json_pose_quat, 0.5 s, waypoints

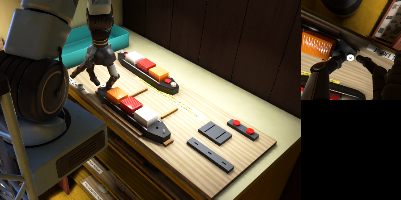R 524 286 79, 1 0 -100, -24 97 0, 30, tips 0 -27 176, 30 125 157, 0 26 178, -30 124 157. Base. Camera -221 -559 827, 63 50 -60, 64 -76 4
{"arm": {"position": [0.524, 0.286, 0.079], "rotation": [0.005, -0.122, 0.992, 0.001], "gripper": 0.030, "thumb": [0.000, -0.027, 0.176], "index": [0.030, 0.125, 0.157], "middle": [0.000, 0.026, 0.178], "ring": [-0.030, 0.124, 0.157]}, "base": [0.000, 0.000, 0.000]}

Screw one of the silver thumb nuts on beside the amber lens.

{"arm": {"position": [0.524, 0.285, 0.078], "rotation": [0.002, -0.599, 0.801, -0.002], "gripper": 0.024, "thumb": [0.000, -0.023, 0.176], "index": [0.030, 0.124, 0.157], "middle": [0.000, 0.022, 0.178]}}
